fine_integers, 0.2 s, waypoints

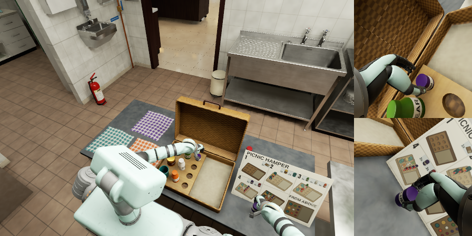R 415 -418 879, 0 0 -100, 96 28 0, 31, tips 13 15 105, 17 59 106, 3 58 105. L 596 -13 887, 2 3 -100, -95 30 -1, 51, tips 13 -7 104, 18 -71 105, 3 -71 105. Base. Camera -102 -247 1944, 63 34 -70, 44 -90 -5
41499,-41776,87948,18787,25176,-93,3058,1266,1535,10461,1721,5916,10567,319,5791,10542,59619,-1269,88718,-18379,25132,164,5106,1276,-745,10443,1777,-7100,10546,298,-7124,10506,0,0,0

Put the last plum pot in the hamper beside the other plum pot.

41494,-41664,91365,18790,25195,-90,1567,1396,3736,9943,1673,4560,10228,366,5030,10256,59585,-1171,92187,-18371,25142,190,5104,1287,-752,10445,1751,-7124,10544,301,-7129,10501,2,-18,0
